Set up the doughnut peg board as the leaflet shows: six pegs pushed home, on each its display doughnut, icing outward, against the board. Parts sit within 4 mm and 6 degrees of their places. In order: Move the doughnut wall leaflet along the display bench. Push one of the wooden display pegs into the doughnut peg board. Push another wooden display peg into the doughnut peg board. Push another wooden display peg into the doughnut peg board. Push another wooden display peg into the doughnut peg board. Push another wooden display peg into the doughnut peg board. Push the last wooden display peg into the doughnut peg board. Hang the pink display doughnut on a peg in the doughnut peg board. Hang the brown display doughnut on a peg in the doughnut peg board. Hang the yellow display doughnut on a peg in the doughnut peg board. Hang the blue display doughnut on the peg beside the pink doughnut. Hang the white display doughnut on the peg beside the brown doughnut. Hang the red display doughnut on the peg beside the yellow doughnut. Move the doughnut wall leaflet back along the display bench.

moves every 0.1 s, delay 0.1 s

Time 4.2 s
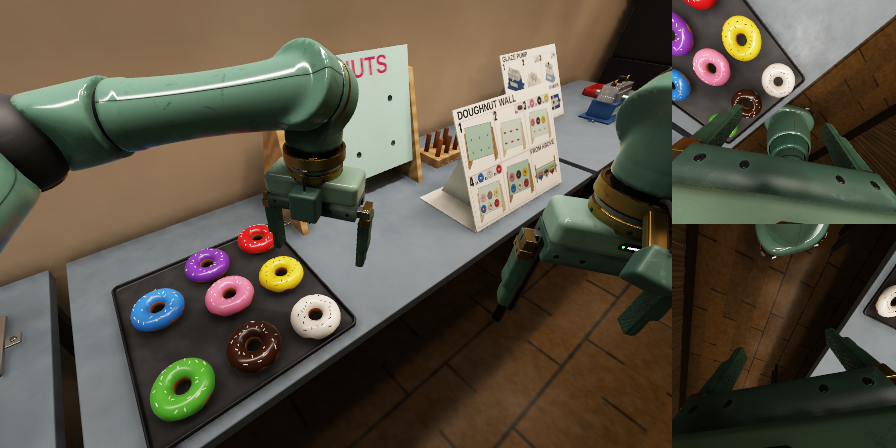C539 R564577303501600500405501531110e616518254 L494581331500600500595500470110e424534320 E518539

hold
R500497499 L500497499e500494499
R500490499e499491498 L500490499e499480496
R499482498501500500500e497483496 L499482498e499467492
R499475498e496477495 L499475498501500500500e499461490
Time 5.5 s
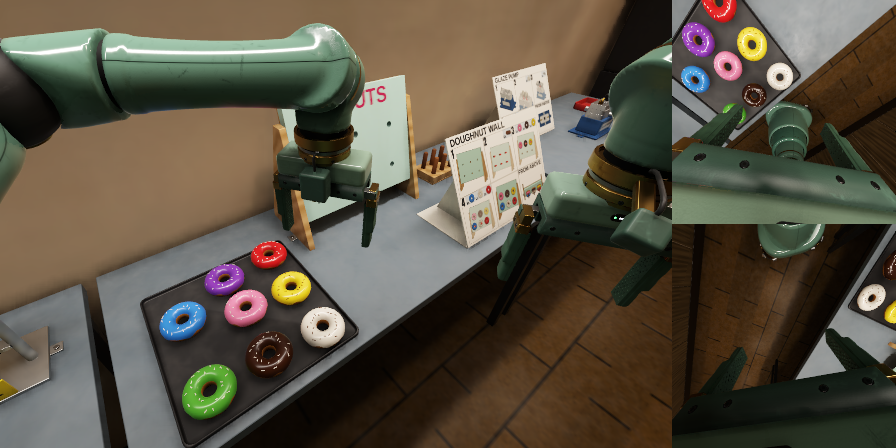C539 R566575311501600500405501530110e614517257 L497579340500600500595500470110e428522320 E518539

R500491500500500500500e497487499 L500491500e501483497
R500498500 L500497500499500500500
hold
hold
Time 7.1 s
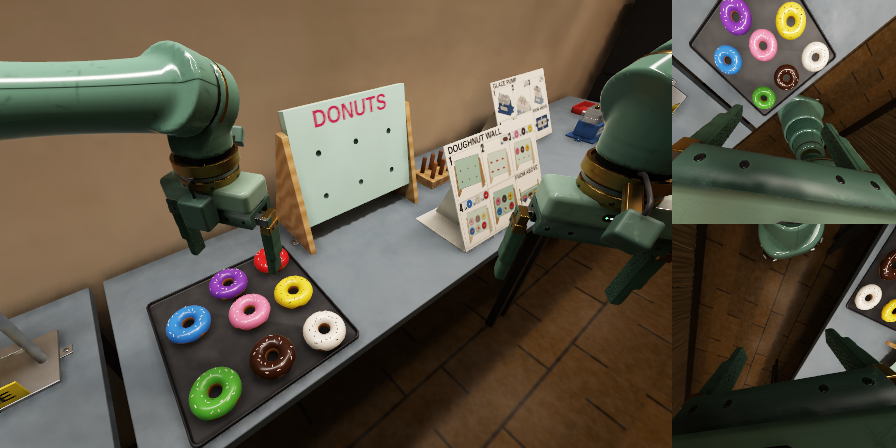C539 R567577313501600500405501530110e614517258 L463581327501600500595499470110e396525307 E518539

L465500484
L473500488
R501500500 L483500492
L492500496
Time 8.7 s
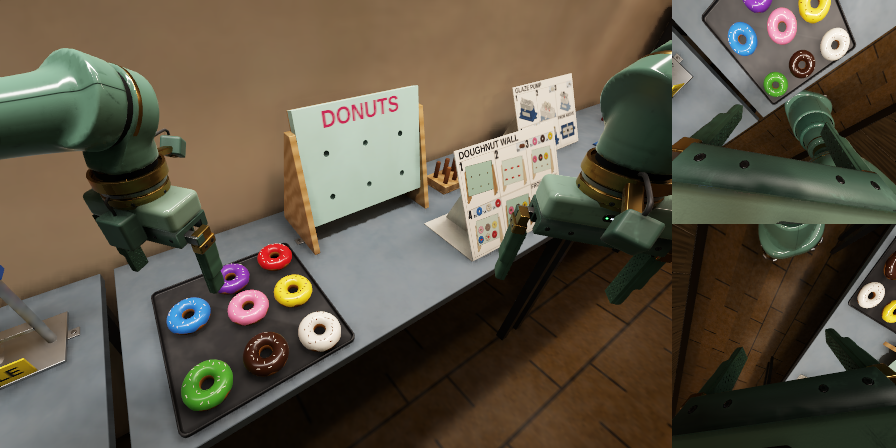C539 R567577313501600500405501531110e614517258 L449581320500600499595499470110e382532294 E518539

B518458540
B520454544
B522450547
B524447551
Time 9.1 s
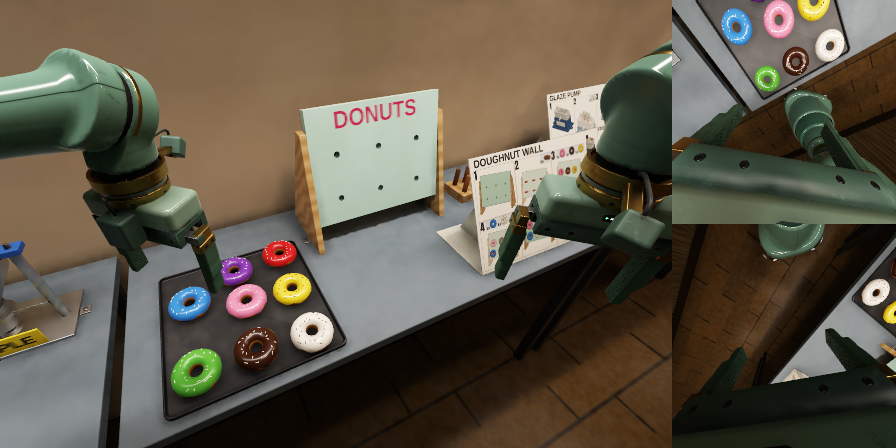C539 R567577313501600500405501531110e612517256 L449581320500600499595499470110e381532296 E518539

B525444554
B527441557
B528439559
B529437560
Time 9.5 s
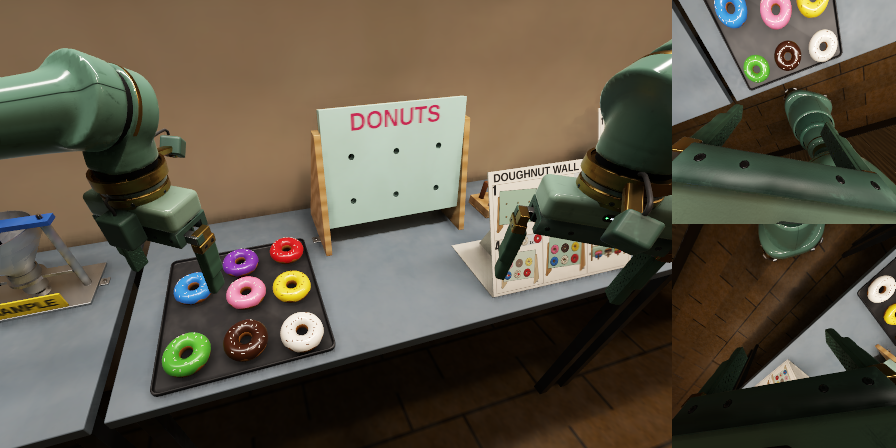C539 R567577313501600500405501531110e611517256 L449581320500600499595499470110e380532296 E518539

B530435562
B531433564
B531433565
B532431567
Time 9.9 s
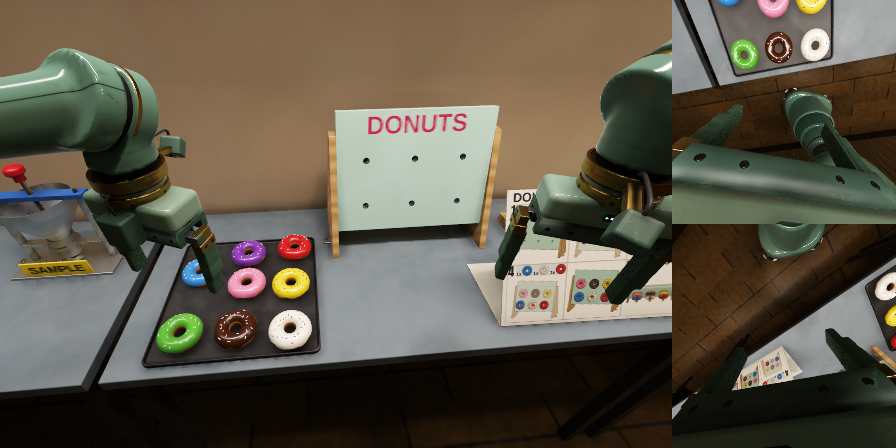C539 R567577313501600500405501531110e611517255 L449581320500600499595499470110e380532297 E518539

B532432566
B532432566
B531432566
B531432565
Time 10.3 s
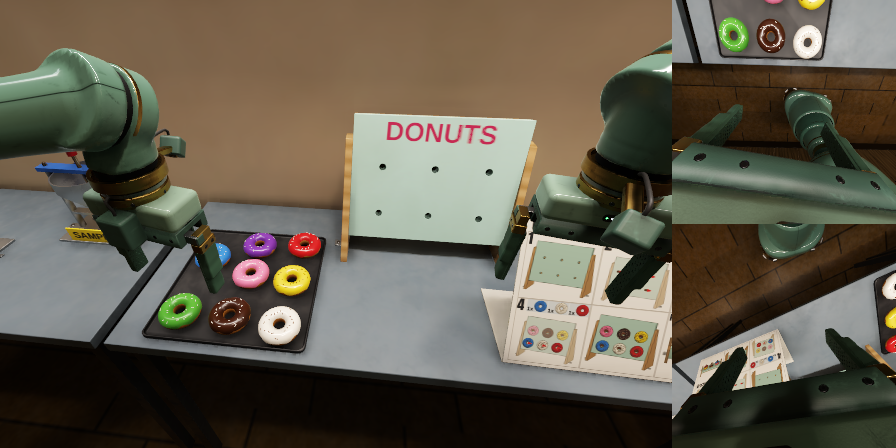C539 R567577313501600500405501530110e614517258 L449581320500600499595499470110e382532294 E518539

B531433564
B530436562
B529437561
B528438560
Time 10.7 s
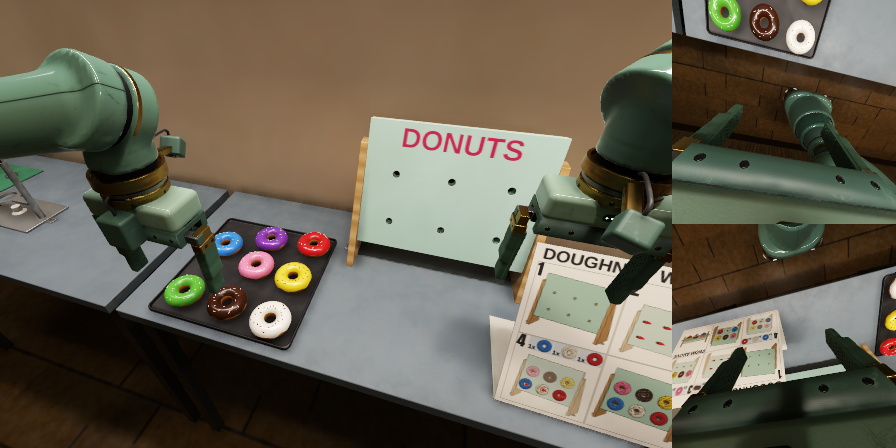C539 R567577313501600500405501530110e614517258 L449581320500600499595499470110e382531294 E518539

B527441557
B525444554
B523448550
B522450548
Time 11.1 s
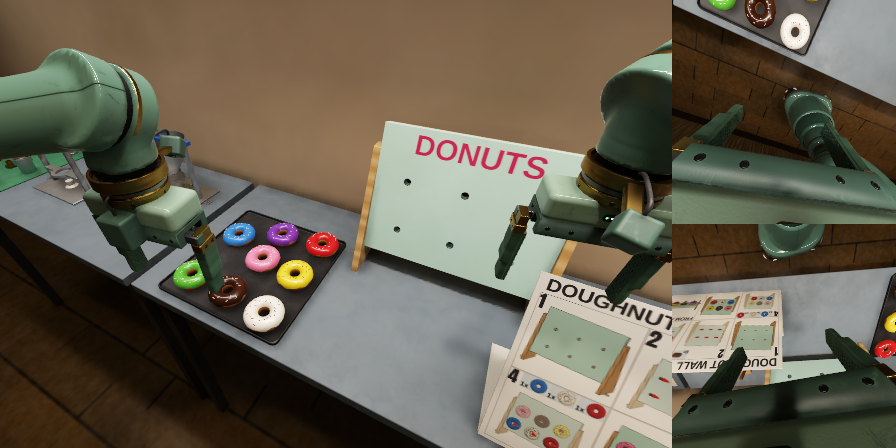C539 R567577313501600500405501531110e611517256 L449581320500600499595500470110e380531296 E518539

B520454543
B518458539
B517462536
B514467532
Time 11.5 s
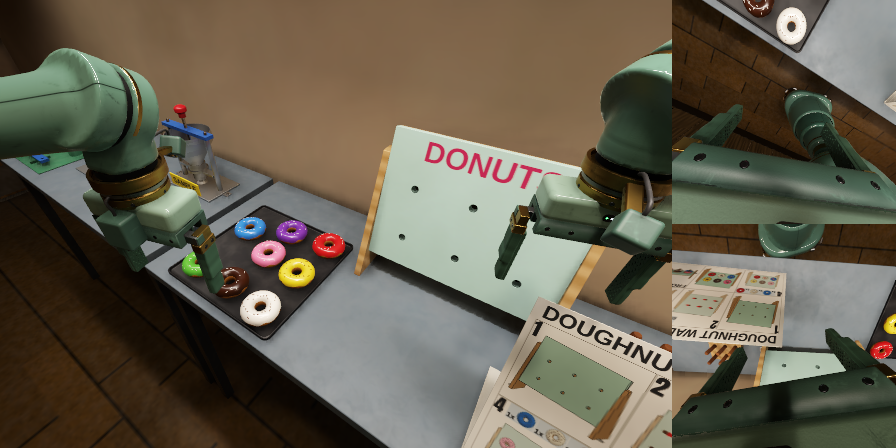C539 R567577313501600500405501530110e614517258 L449581320500600499595500470110e381531294 E518539

B512471528
B510476523
B508481517
B506486513
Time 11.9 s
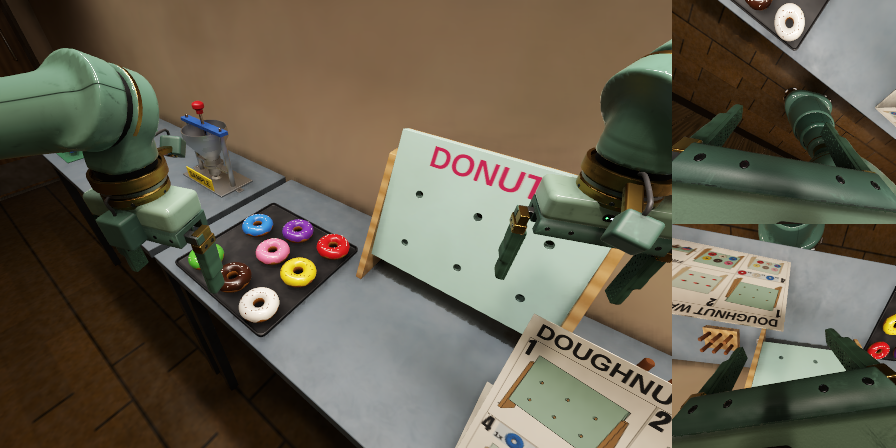C539 R567577313501600500405501530110e613517258 L449581320500600499595500470110e381531295 E518539

B504491509
hold
hold
hold
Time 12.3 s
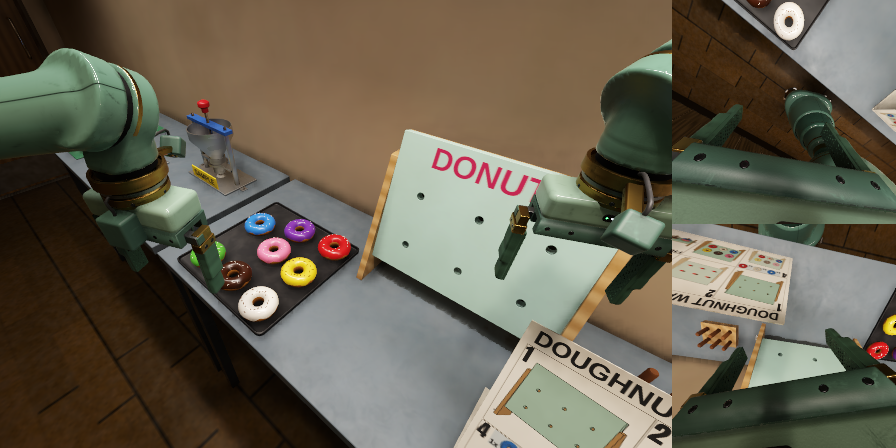C539 R567577313501600500405501530110e614517258 L449581320500600499595500470110e382531294 E518539

hold
hold
E499500
E485499
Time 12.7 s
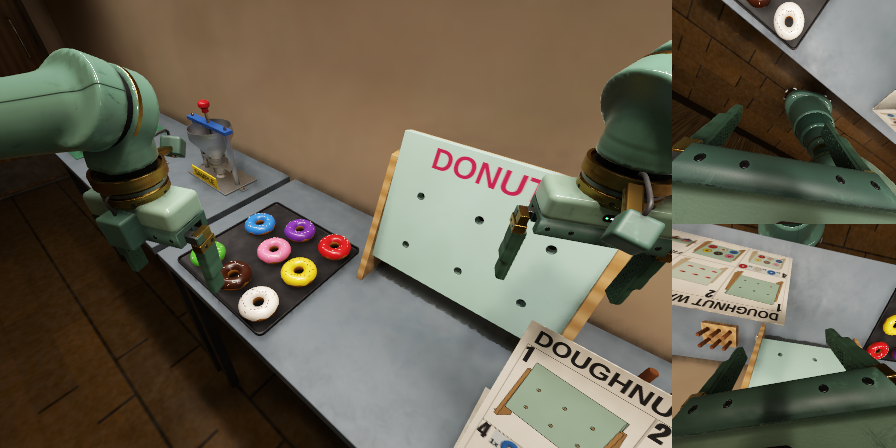C539 R567577313501600500405501530110e614517258 L449581320500600499595500470110e382531294 E518539

E457497
E423495
E392494
E372493
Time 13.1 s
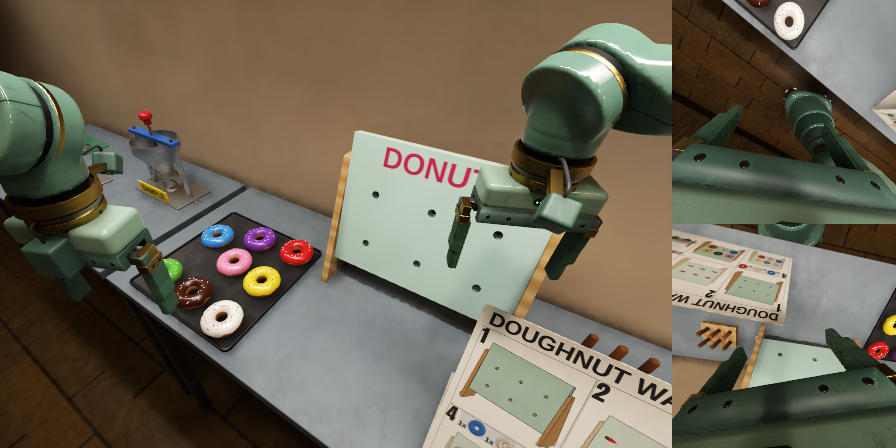C538 R549577324501600500401501511110e606517280 L432581308500600499599499490110e371532269 E506538

E367492
E377493
E403494
E439497
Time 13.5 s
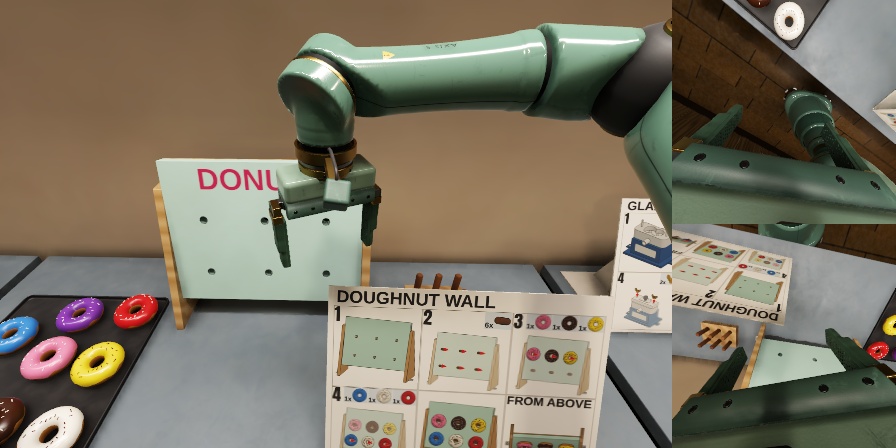C536 R492578335501600501409501458110e564518327 L401582260501600500590499543110e369532195 E475536

hold
hold
hold
hold
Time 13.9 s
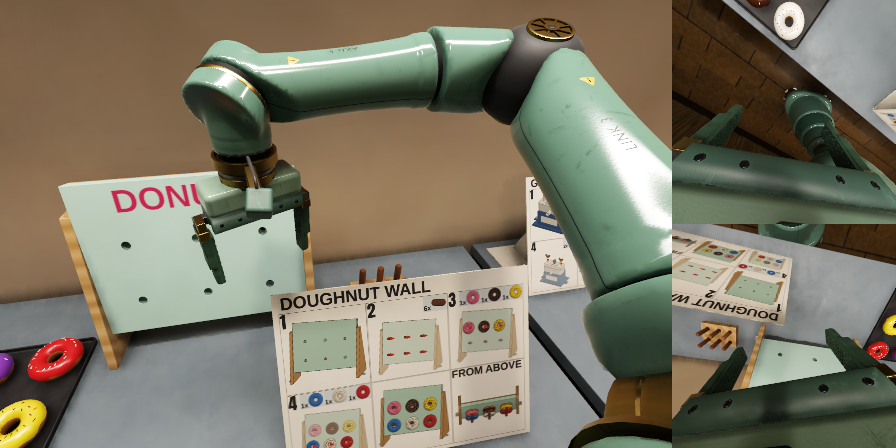C536 R476578332500600501417501444110e548518335 L397582244501600500583499556110e376533176 E466536

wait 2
R505500501500505498460
R509501502500510496460
R513502503500515495460
R515503503500517494482
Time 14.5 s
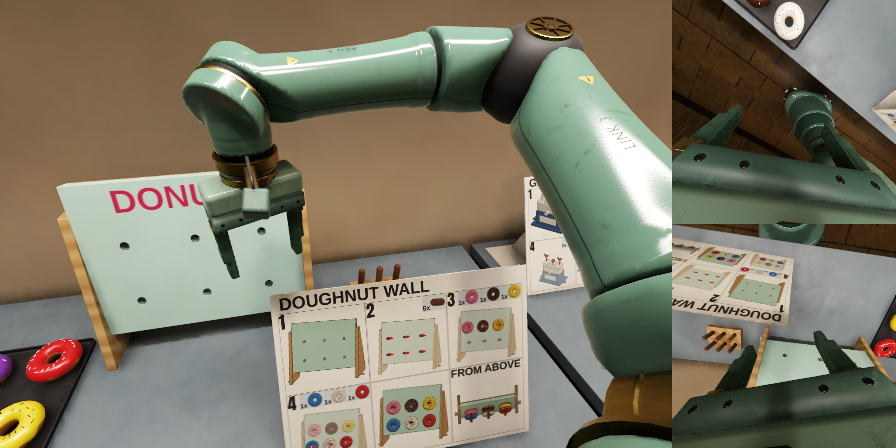C536 R478578333503600501413503450070e548518335 L397582244501600500583499556110e376533175 E466536

R516503503500518494500
R516502503499518494500
R516502503499518494500
R515502503500519493500
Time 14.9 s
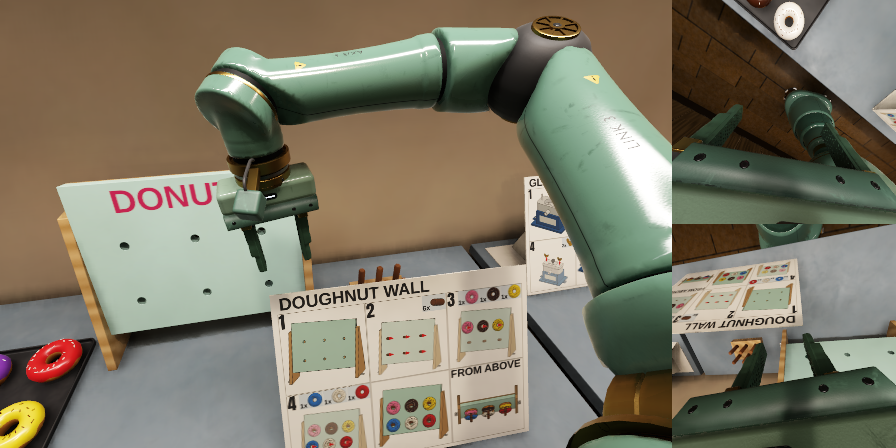C536 R485580334512599497403512478052e551518335 L397582244501600500583499556110e376533175 E466536

R515502503500519493500
R515502503500518493500
R515502503500518494500
R514501503500518494500
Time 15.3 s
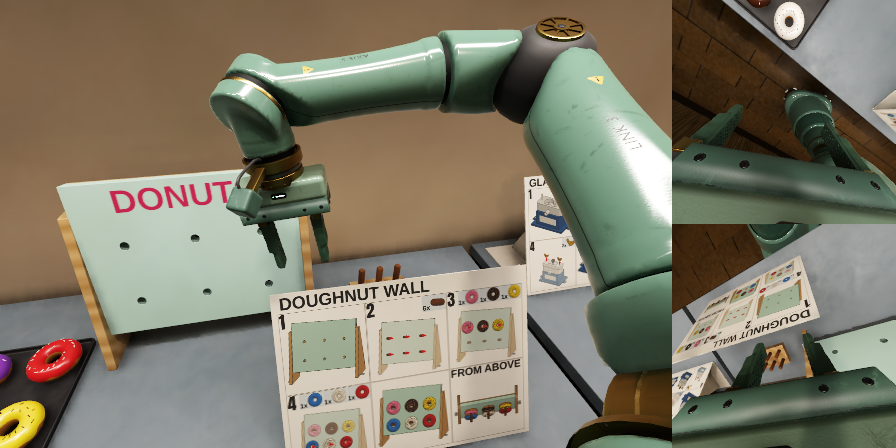C536 R491581335520598494402520501052e552518335 L397582244501600500583499556110e376533175 E466536

R514500503499518493500
R513500503499518493500
R513499503500519494500
R513499503500518494500
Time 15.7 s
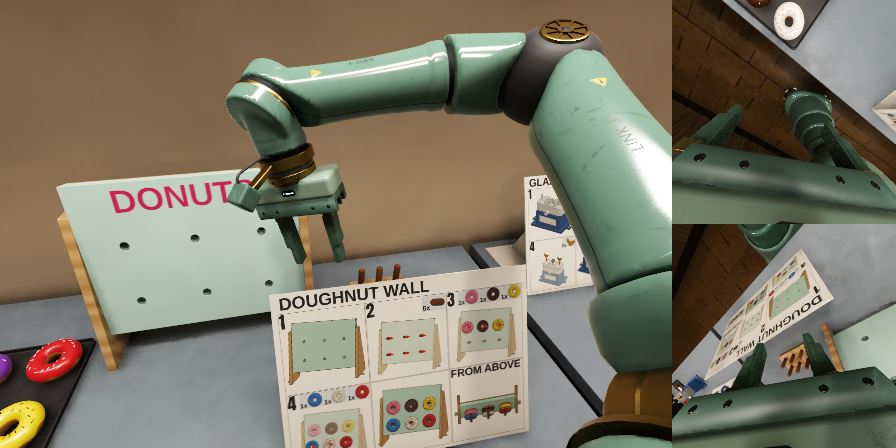C536 R497581337526595486408529527052e553519336 L397582244501600500583499556110e376533175 E466536

R513498504500518494500
R513498504499518493500
R513497504499518493500
R512498505500518494500
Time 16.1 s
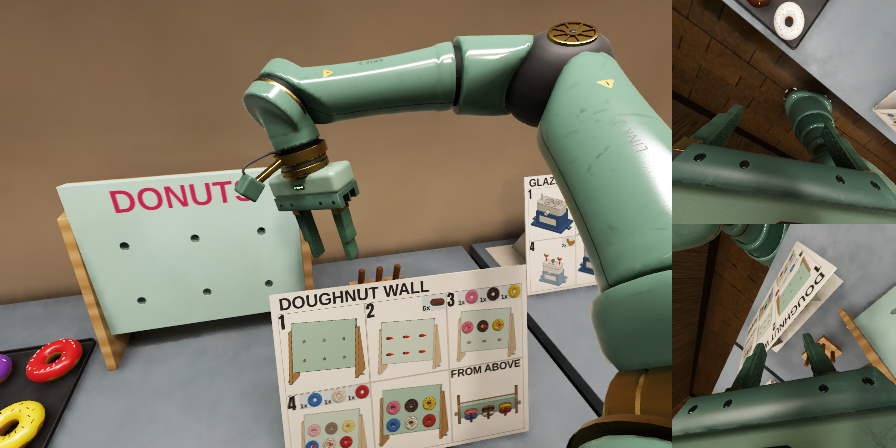C536 R502580338530593478422537551052e556519336 L397582244501600500583499556110e376533175 E466536

R512498504500518494500
R513499504500518493500
R513500504500518493500
R513501503499519494500
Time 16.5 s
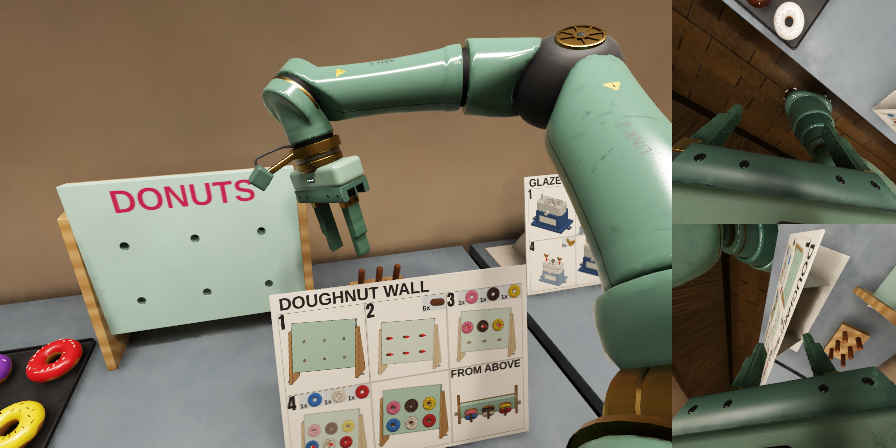C536 R508580341532589469446544571052e559520336 L397582244501600500583499556110e376533175 E466536

R514502502499519494500
R515503501500518493500
R515506500500517494500
R514508499500515495500
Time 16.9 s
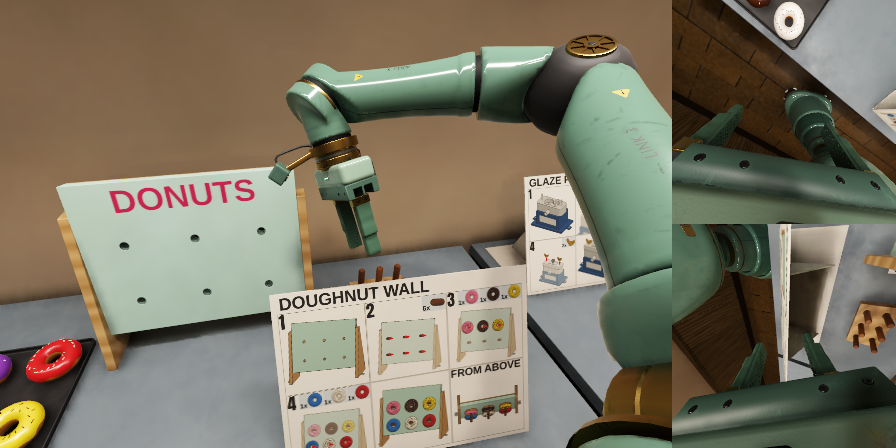C536 R514581341530586460472549583052e564523336 L397582244501600500583499556110e376533175 E466536

R511510497500510496500
R508511495500506497500
R505507496500503499500
R502503498
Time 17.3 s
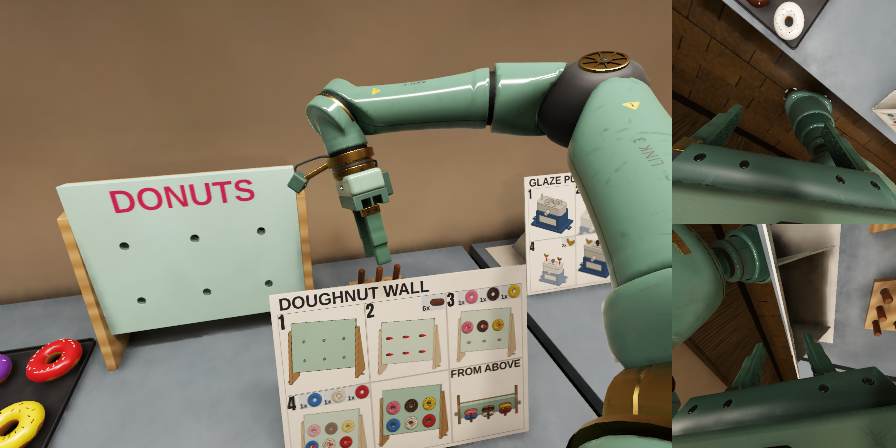C536 R518585340529585455486550586052e568526336 L397582244501600500583499556110e376533175 E466536

R501501499
hold
hold
R502508499
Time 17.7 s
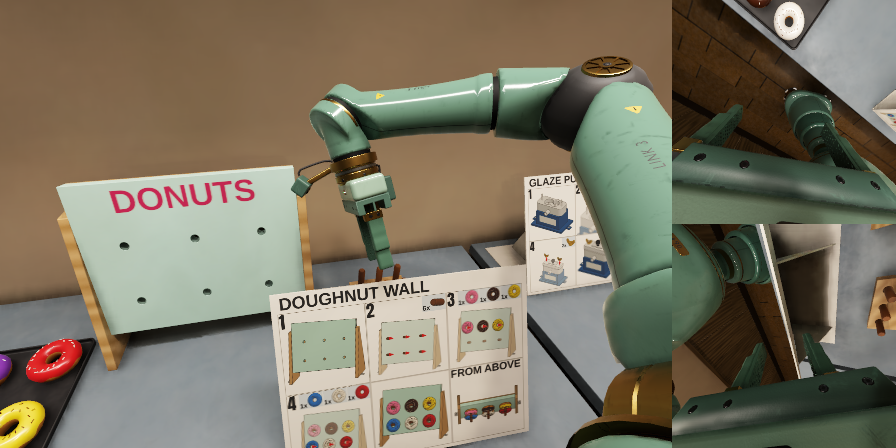C536 R519586340528585455486550586052e569526336 L397582244501600500583499556110e376533175 E466536

R504517499499501500500
R506521496
R506519493500500500500
R506517491
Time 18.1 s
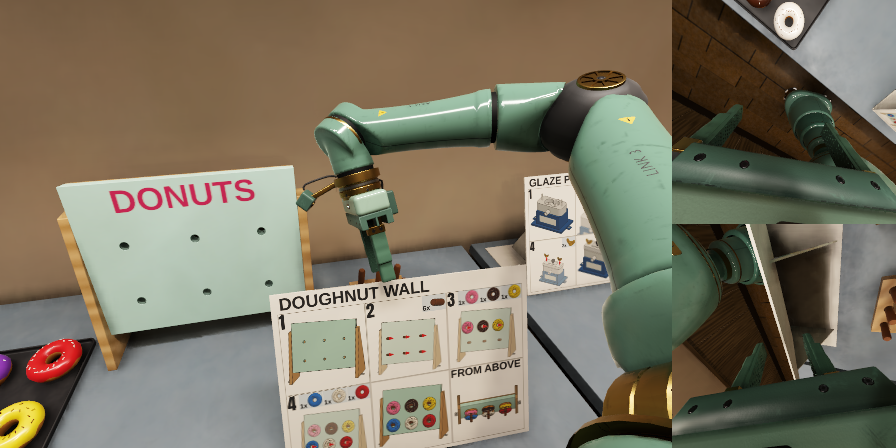C536 R520593339528584454487551585052e570529336 L397582244501600500583500556110e376533175 E466536

R505514491
R503508495
R501503498
hold
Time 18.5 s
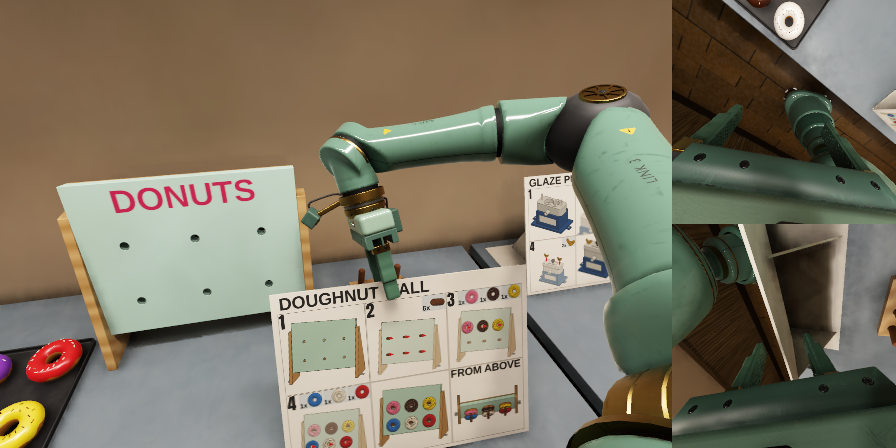C536 R522598336528585455486550585052e572533336 L397582244501600500583500556110e376533175 E466536

R500499500500500500460
R501499500500500500460
R501500500500500500460
R500500500500500500481
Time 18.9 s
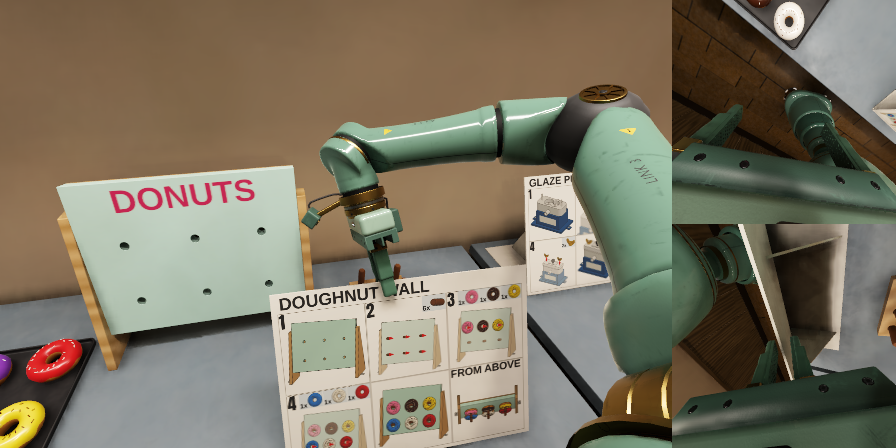C536 R522598336528585455487550585010e572533336 L397582244501600500583500556110e376533175 E466536

hold
R500500499
R501498499
R505490501
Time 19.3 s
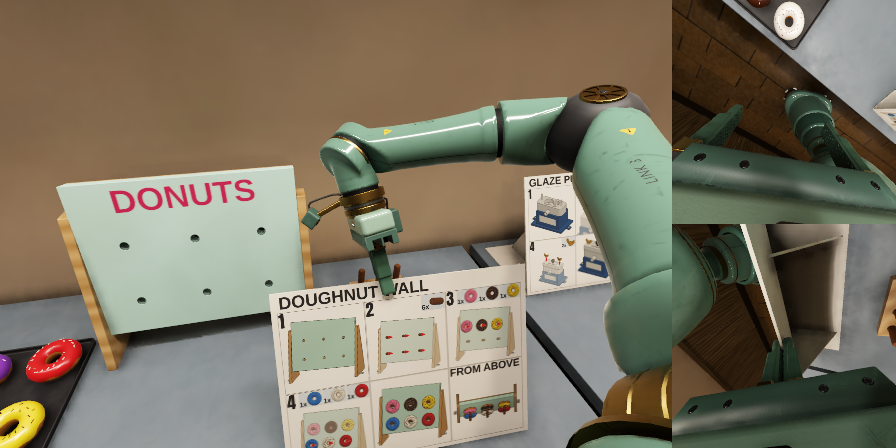C536 R522598336528585455486550585003e572533336 L397582244501600500583500556110e376533175 E466536

R510482502
R521482505
R533487508500499500500
R542492511
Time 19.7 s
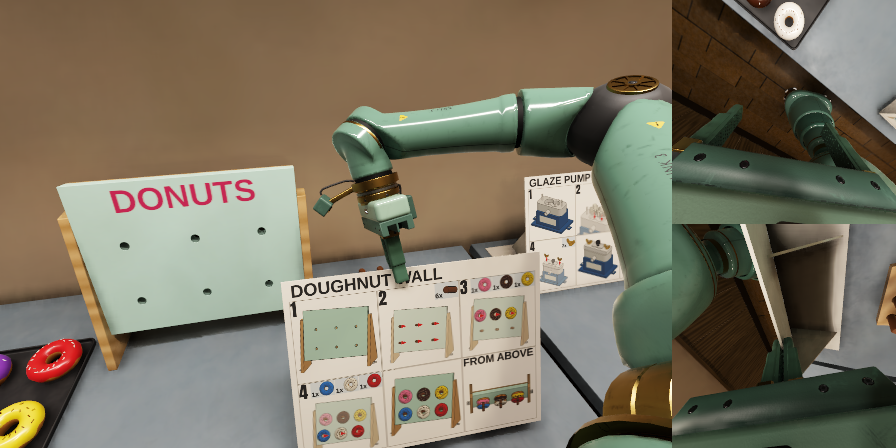C536 R529592338528585455486550586003e577530335 L397582244501600500583499556110e376533175 E466536

R546496512
R547499513499499500500
R544501512e527508486
R537507510
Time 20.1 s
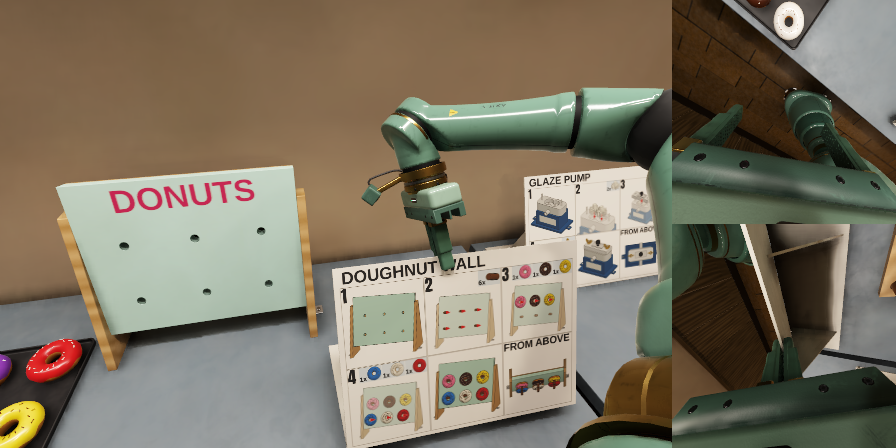C536 R548591343529585456484550585003e589530328 L397582244501600500583499556110e376533175 E466536

R530513508
R518515505
R508513502e503510500
R502507500
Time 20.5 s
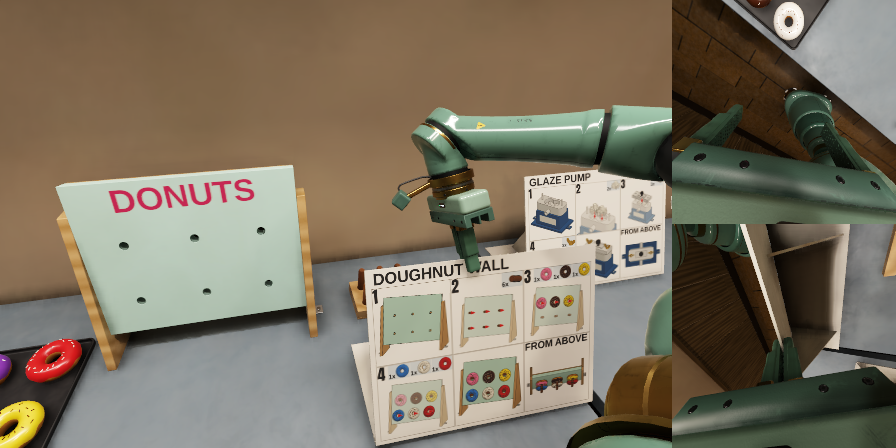C536 R559597346529585456484550585003e597535325 L397582244501600500583500556110e376533175 E466536

hold
hold
hold
R500500499500500500540
R500499500500500500540
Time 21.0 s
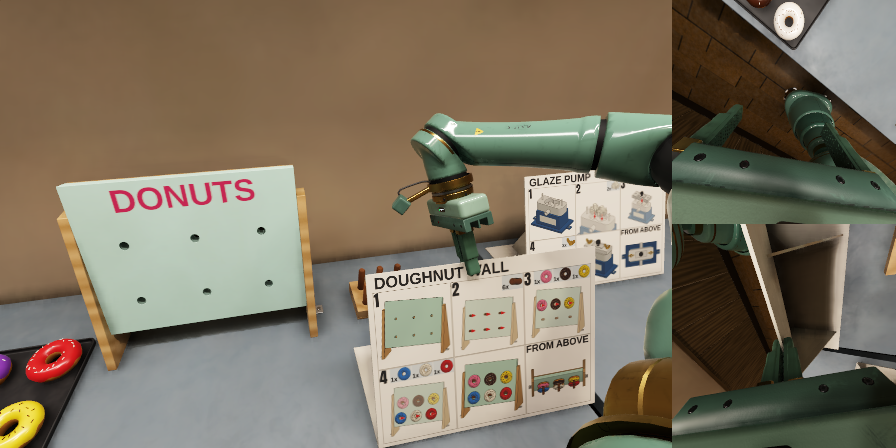C536 R559597346530584455485550585003e597536325 L397582244501600500583500556110e376533175 E466536

R500498500500500500540
R499497501500500500514
R496489505
R493480510
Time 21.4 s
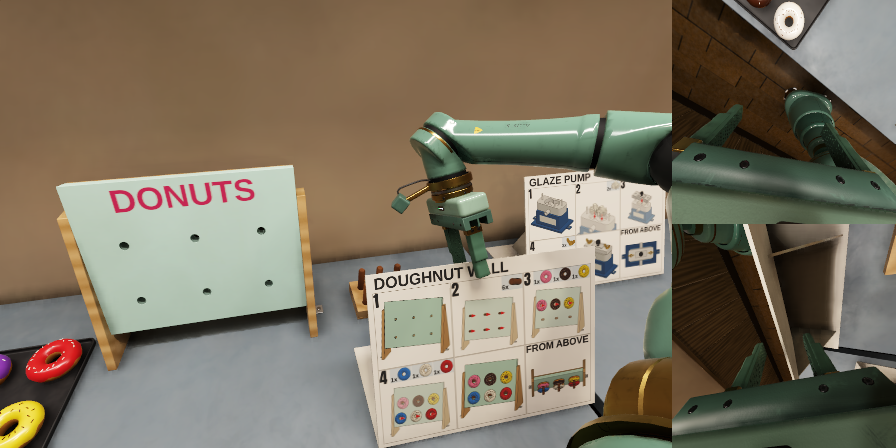C536 R558595347530584456485550585052e596534325 L397582244501600500583500556110e376533175 E466536

R491475513
R490475515500501500500
R489484519501504499500
R488496523503507498482
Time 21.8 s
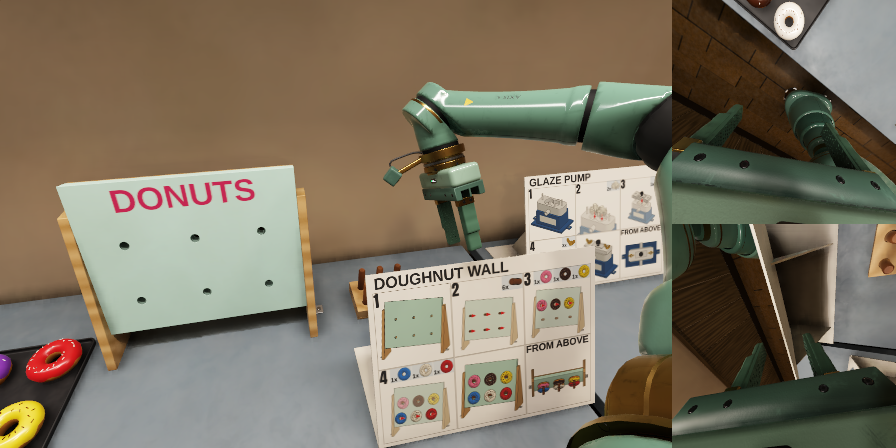C536 R554586354529585455487550586052e589529329 L397582244501600500583500556110e376533176 E466536

R486508527505511497500
R484517530507514497500
R483523529508515497500
R484526527509516496500
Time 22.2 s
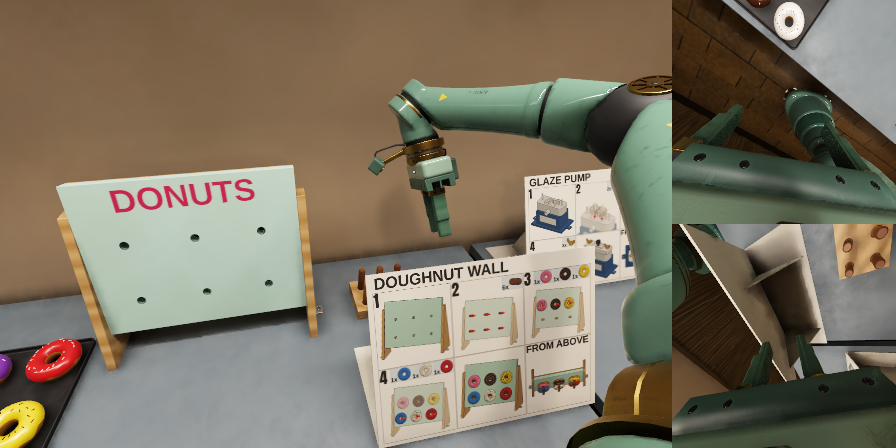C536 R548591365526587457503544590034e581530333 L397582244501600500583500556110e376533175 E466536

R484527523509516496500
R484526519508516496500
R483525516508516496500
R482524515509517496500
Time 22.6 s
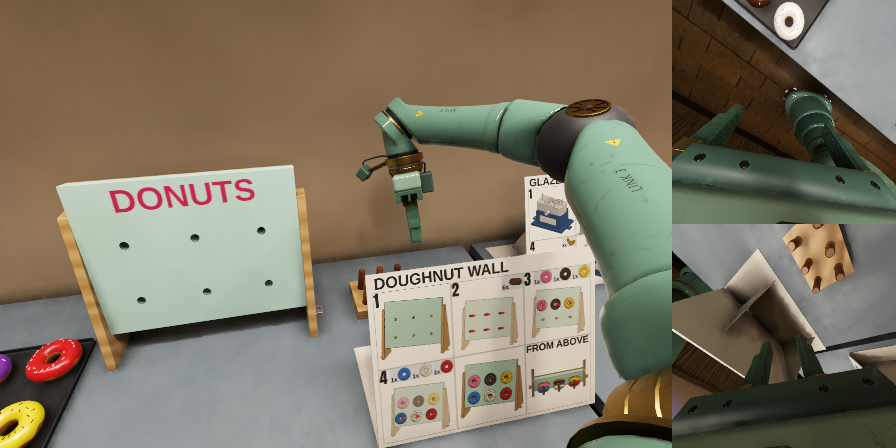C536 R541602374522590462526532591034e572537337 L397582244501600500583500556110e376533175 E466536

R481521514509517496500
R480519513508516496500
R479519510508516496500
R478520507509516496500
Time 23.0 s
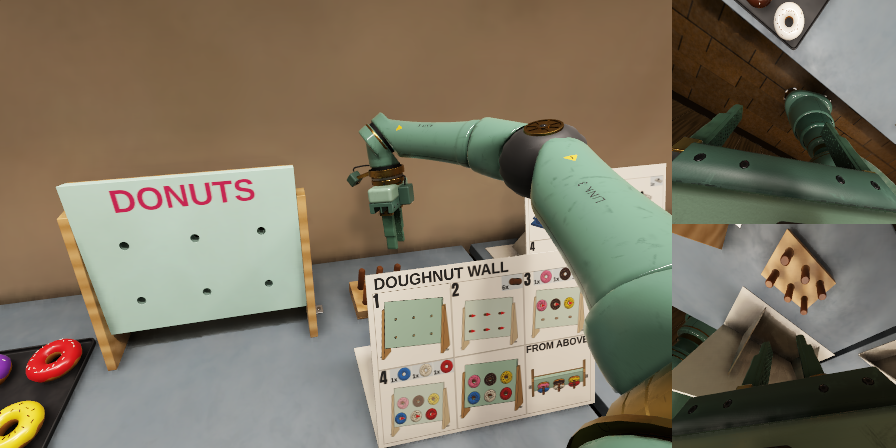C536 R532611380519593468552518584034e561544339 L397582244501600500583500556110e376533175 E466536

R478521502509516496500
R478522498509516496500
R480524495508514497500
R484526493506512497500
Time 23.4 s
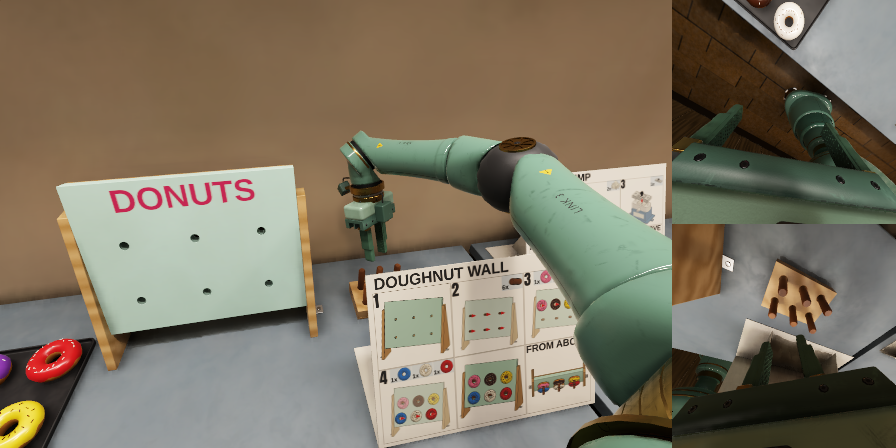C536 R522621380518595476570504571034e558550340 L397582244501600500583500556110e376533175 E466536

R490523493504508498500
R496517494503504500500
R500510497502502500500
R501504499
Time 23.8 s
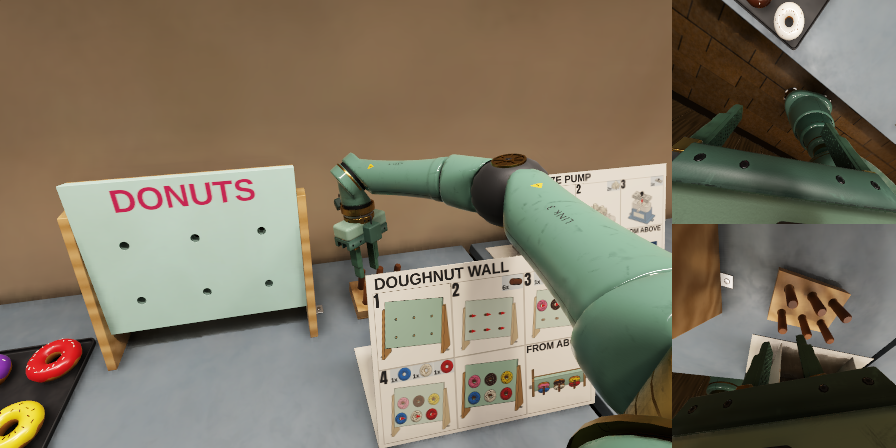C536 R520629378518596479576500565034e557554339 L397582244501600500583499556110e376533175 E466536

R500501499
hold
hold
hold
R499509500
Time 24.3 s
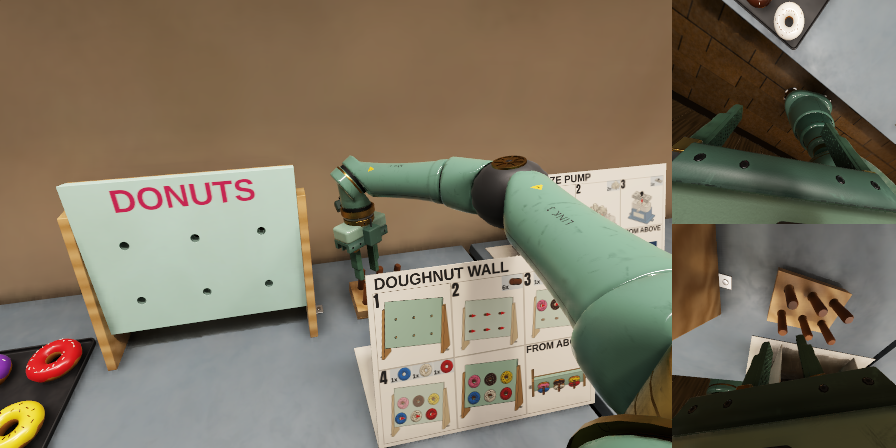C536 R520629377518596479576500565034e558554339 L397582244501600500583500556110e376533175 E466536

R499518499500499501500
R500521498
R502521497500499500500
R503520496
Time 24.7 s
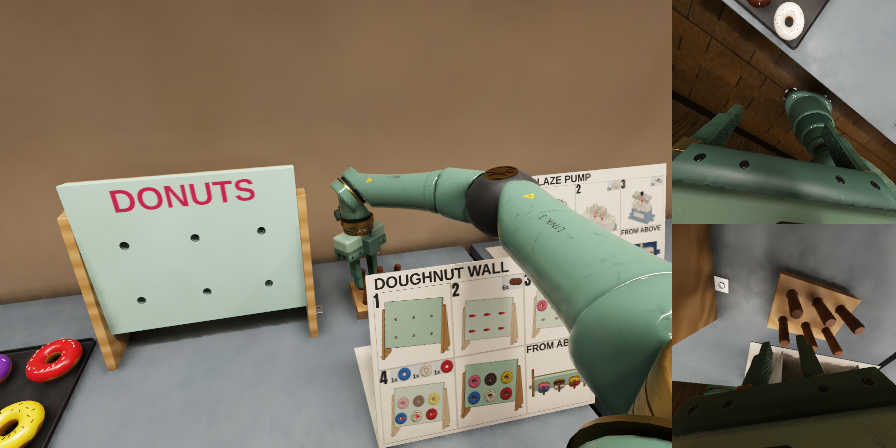C536 R520636377518596479575500566034e556558339 L397582244501600500583500556110e376533175 E466536

R504520495
R504518495
R503515496
R502509498
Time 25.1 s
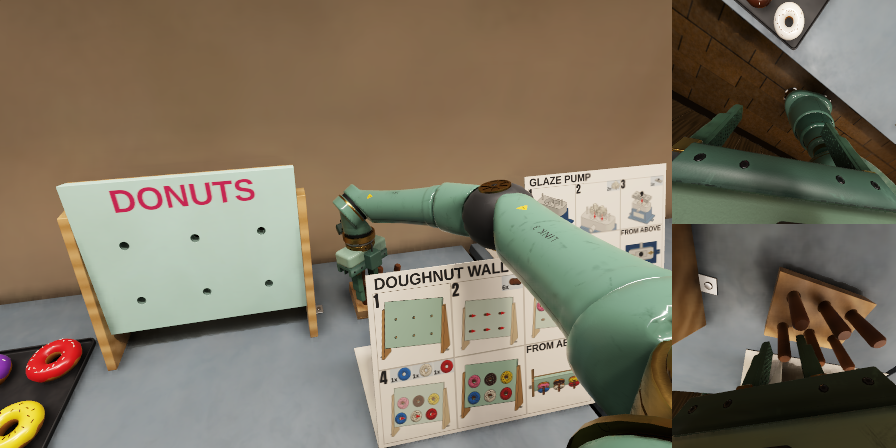C536 R521645375518596479575500566034e556562338 L397582244501600500583500556110e376533175 E466536

hold
hold
R500500500500500500466
hold
hold
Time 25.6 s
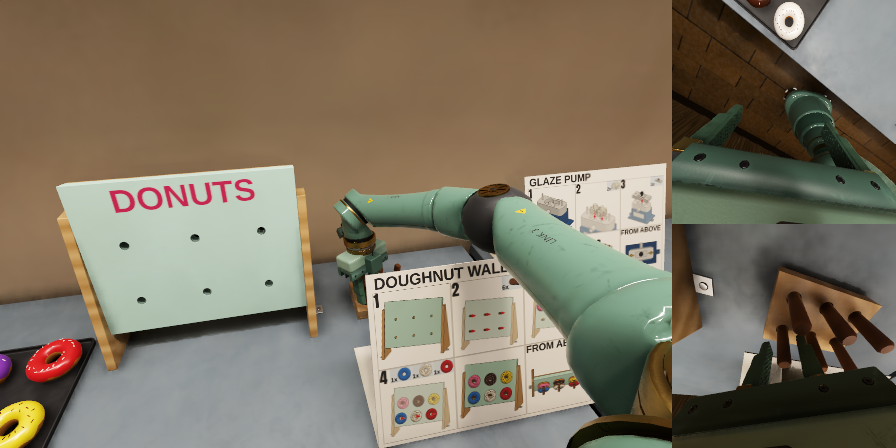C536 R521646375518596479575500566020e556564338 L397582244501600500583500556110e376533175 E466536

hold
R500497499
R501488499
R501479500
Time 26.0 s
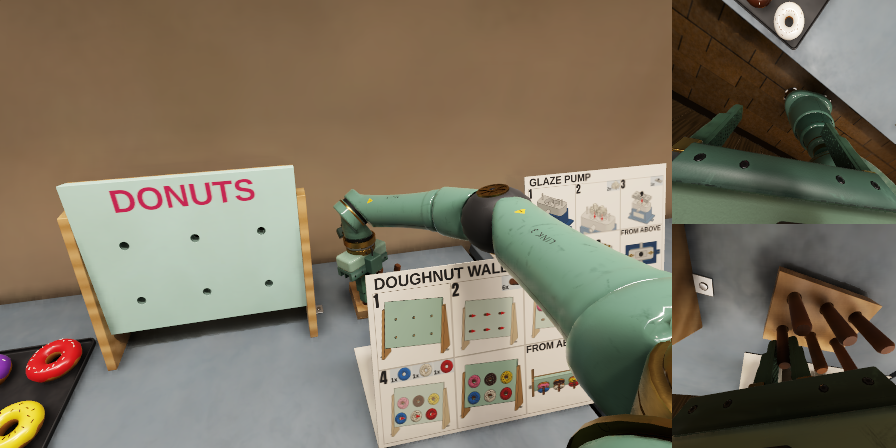C536 R521646375518596479575500566015e557563338 L397582244501600500583500556110e376533175 E466536

R500474500500500501500
R500472499500500502500
R498466497501502507500
R496462495501503513500
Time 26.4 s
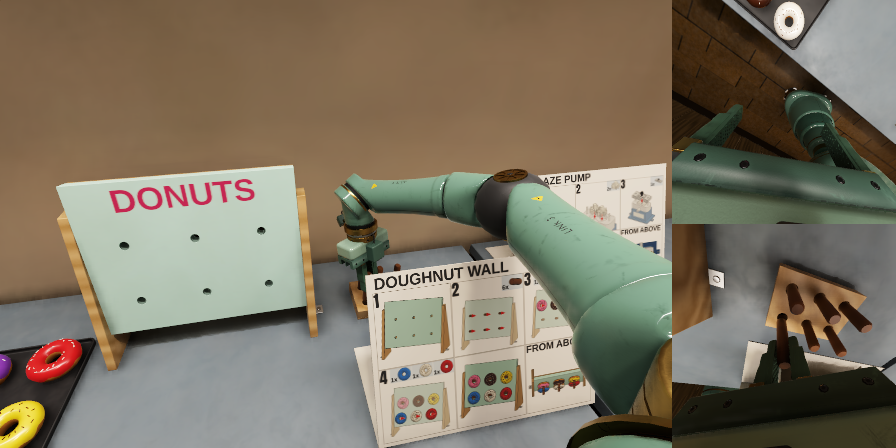C536 R521636375517596479575501566015e560558339 L397582244501600500583499556110e376533175 E466536

R495463493502503517500
R494467493502503519500
R493471492502504519500
R493474492502504519500
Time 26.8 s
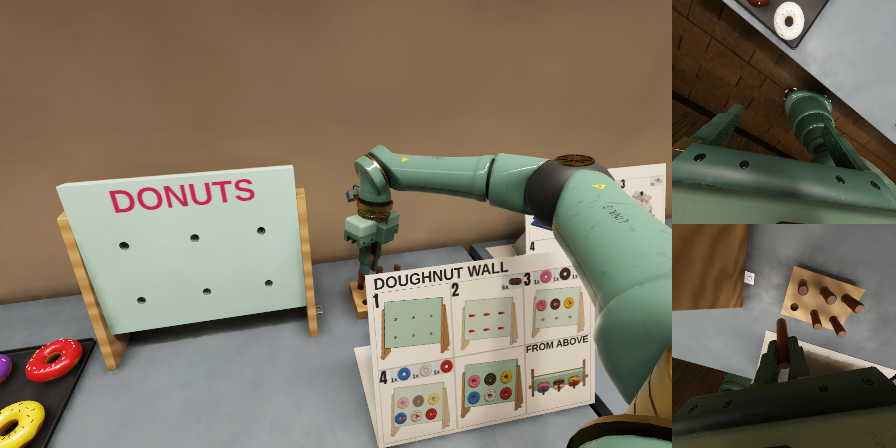C536 R518620372490598483576518563015e579552335 L397582244501600500583499556110e376533175 E466536

R493476493502504520500
R492477493502504520500
R491478493503505520500
R491479493503505519500
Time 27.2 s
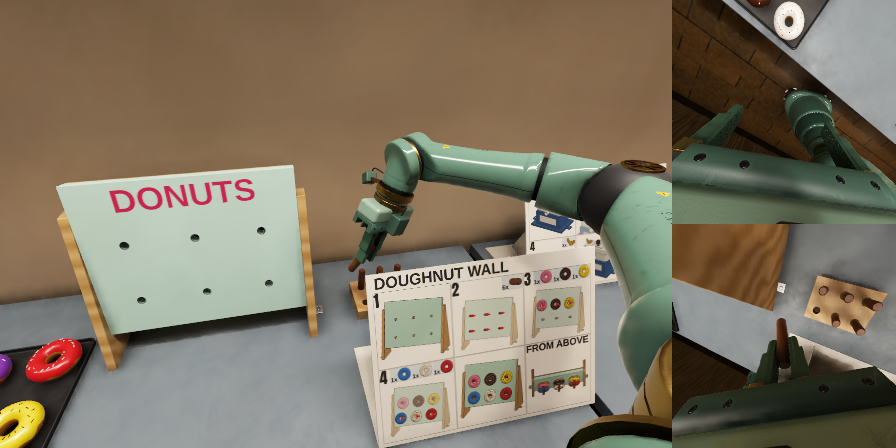C536 R515611369466593487572535560015e589552330 L397582244501600500583499556110e376533175 E466536

R491479493503504519500
R491479493502504519500
R490479493502505520500
R489479493503506520500
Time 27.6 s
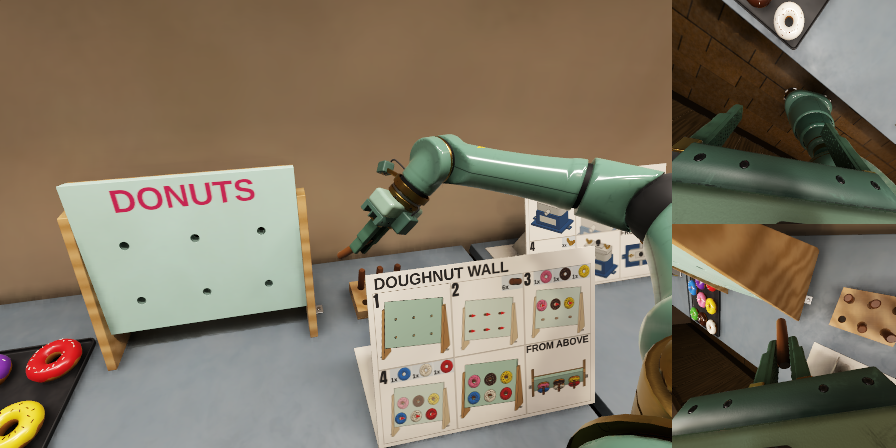C536 R511601366438578495563554556015e601551322 L397582244501600500583499556110e376533175 E466536

R489480493503506519500
R488480493503506519500
R486480493503506519500
R484479493503506519500
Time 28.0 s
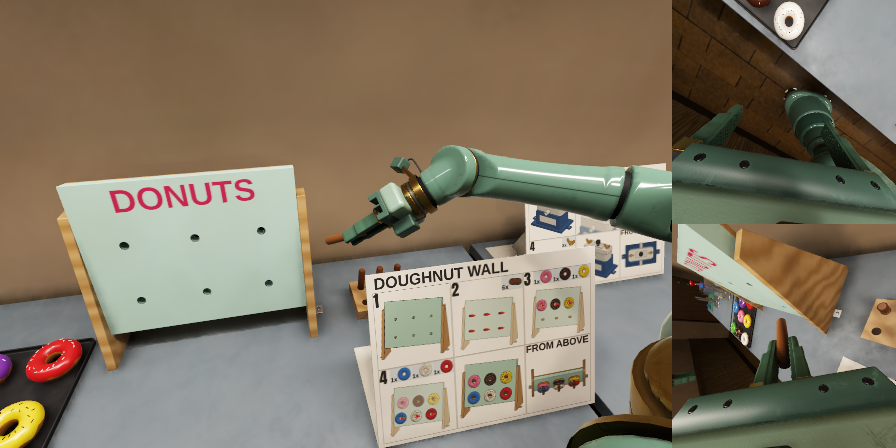C536 R505593363419558504551567554015e607550316 L397582244501600500583499556110e376533175 E466536

R482479492503507519500
R479479493503508518500
R475479493502509517500
R472481493502510516500
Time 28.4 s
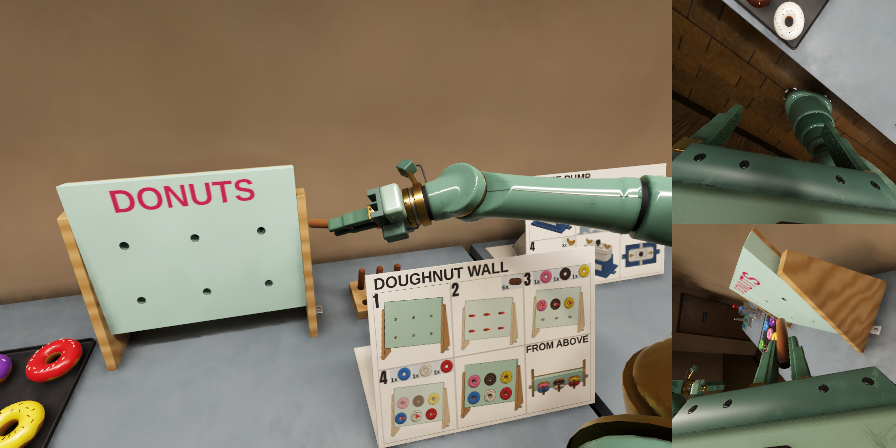C536 R498585360408537514539576553015e609550315 L397582244501600500583500556110e376533175 E466536

R474487495501509512500
R477491496501508509500
R479492496501507506500
R480493496500506505500e485493514
